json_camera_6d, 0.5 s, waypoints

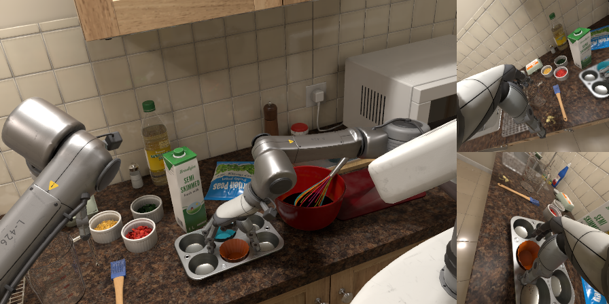R 13 229 996, 10 86 49, -98 -1 22, 92, tips 10 -4 134, 26 105 136, 7 105 136, -11 43 70. L -259 106 728, 10 86 49, 50 38 -78, 104, tips 9 10 133, 25 -112 135, 7 -113 135, -11 -113 131. Base. Camera 735, -10 -86 -49
{"right": {"position": [0.013, 0.229, 0.996], "rotation": [-0.193, 0.504, -0.842, -0.976, -0.011, 0.218], "gripper": 0.092, "thumb": [0.010, -0.004, 0.134], "index": [0.026, 0.105, 0.136], "middle": [0.007, 0.105, 0.136], "ring": [-0.011, 0.043, 0.070]}, "left": {"position": [-0.259, 0.106, 0.728], "rotation": [0.860, -0.325, 0.393, 0.499, 0.383, -0.777], "gripper": 0.104, "thumb": [0.009, 0.010, 0.133], "index": [0.025, -0.112, 0.135], "middle": [0.007, -0.113, 0.135], "ring": [-0.011, -0.113, 0.131]}, "base": [0.000, 0.000, 0.000]}

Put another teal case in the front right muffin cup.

{"right": {"position": [0.014, 0.192, 0.981], "rotation": [-0.202, 0.503, -0.840, -0.974, -0.016, 0.225], "gripper": 0.093, "thumb": [0.009, -0.004, 0.134], "index": [0.026, 0.105, 0.136], "middle": [0.007, 0.106, 0.136], "ring": [-0.011, 0.043, 0.071]}, "left": {"position": [-0.259, 0.106, 0.728], "rotation": [0.860, -0.324, 0.393, 0.500, 0.383, -0.777], "gripper": 0.104, "thumb": [0.009, 0.010, 0.133], "index": [0.025, -0.112, 0.135], "middle": [0.007, -0.113, 0.135], "ring": [-0.011, -0.113, 0.131]}, "base": [0.000, 0.000, 0.000]}
